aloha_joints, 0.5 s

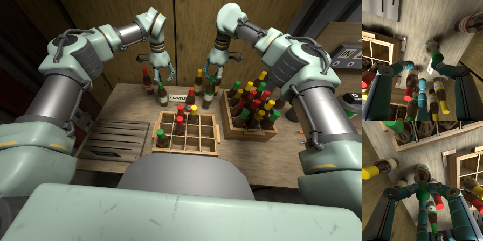R joints 94 13 -86 50 129 -118 -58, 648 -120 240, 0 0 -100, -71 71 0, 21, tips 0 -18 146, 16 9 146, -17 10 147. L joints 95 19 -92 60 -122 112 50, 628 141 228, -1 0 -100, 71 71 -1, 42, tips 0 29 147, 25 -15 147, -25 -15 146. Torso joints 384. Base. Camera 102 5 627, 57 4 -82, 7 -100 0
[1.659, 0.324, -1.610, 1.054, -2.130, 1.954, 0.876, 0.30, 0.000, 0.029, 0.147, 0.025, -0.015, 0.147, -0.025, -0.015, 0.146, 1.632, 0.219, -1.498, 0.878, 2.250, -2.051, -1.007, 0.15, 0.000, -0.018, 0.146, 0.016, 0.009, 0.146, -0.017, 0.010, 0.147, 0.384, 0.000, 0.000, 0.000]

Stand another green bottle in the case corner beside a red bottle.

[1.657, 0.255, -1.644, 0.786, -2.106, 1.935, 0.677, 0.30, 0.000, 0.028, 0.146, 0.025, -0.015, 0.147, -0.025, -0.015, 0.147, 1.822, 0.364, -1.545, 1.302, 2.516, -2.156, -0.650, 0.04, 0.000, -0.007, 0.142, 0.004, 0.003, 0.140, -0.004, 0.002, 0.141, 0.384, 0.000, 0.000, 0.000]
